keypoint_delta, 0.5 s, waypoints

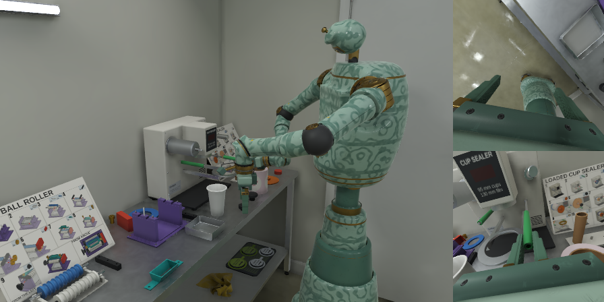R 84 563 1734, -85 21 48, 49 1 87, 17. L 60 550 1195, 0 100 0, -2 0 100, 110. Base. Camera 1520, 0 28 96, 100 1 0

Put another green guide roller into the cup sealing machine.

R490500506510503515494503486 L500500500 B500500500
